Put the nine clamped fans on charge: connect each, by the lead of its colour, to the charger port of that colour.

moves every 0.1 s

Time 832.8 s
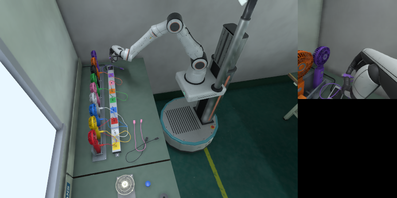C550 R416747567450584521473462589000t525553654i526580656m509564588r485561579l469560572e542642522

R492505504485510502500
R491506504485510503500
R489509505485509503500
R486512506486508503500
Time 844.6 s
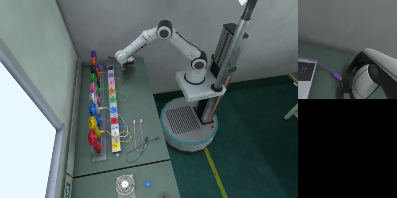C550 R443780575489599509527495596009t524545655i525589657m509562605r486557594l470555585e527656527

R484503503500492492500
R481505504500491491500
R482505504500491492500
R488507503500494495500
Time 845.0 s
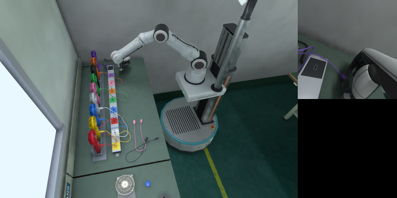C550 R436783576502600508514492599009t524545655i525589657m509562605r486557594l470555585e521664528

R494509501
R498507500
R500504500
hold
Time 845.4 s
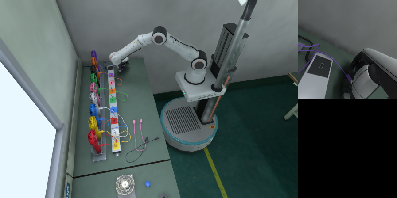C550 R434786577503600508511492599009t524545655i525589657m509562605r486557594l470555585e519668528

hold
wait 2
R501499500t500502500i500497500
Rt500504500i501494500
hold
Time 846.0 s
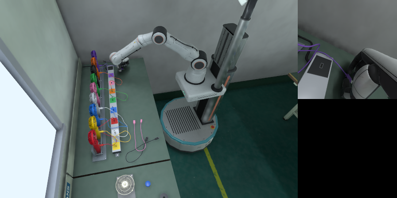C550 R434786577503600508512492599006t524547655i525586657m509562605r486557594l470555585e519667528

Rt500503500i501494500
Rt500499500i500499499
Rt500501499i500497498m500500498r500501498l500500498
Rm500500495r500500496l501500496
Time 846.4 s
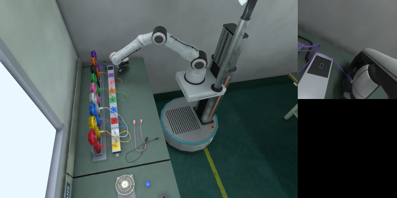C550 R434786577503600508512492599004t524548655i526583657m509562605r486557594l470555584e519667528

Rt501503499i501496499r500500496
Rm500500495r500500496l501501496
Rt501504499m500500496r500500496l501501496
Ri500497499m500500496r500500496
